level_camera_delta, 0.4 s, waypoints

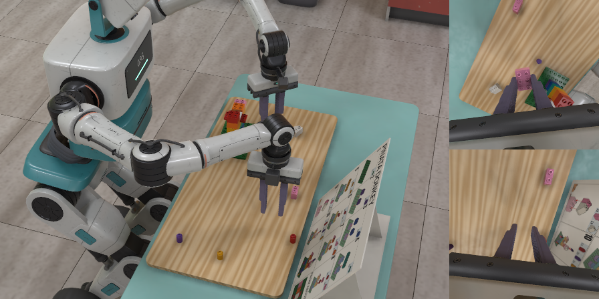R 119 1273 1221, 0 100 0, 97 0 -24, 33. L 127 1220 1502, 1 100 0, -93 0 -38, 30. Base. Camera 1348, 0 66 75, 100 0 0

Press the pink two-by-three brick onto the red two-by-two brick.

R500501500 L420455520501554501490 B500500500
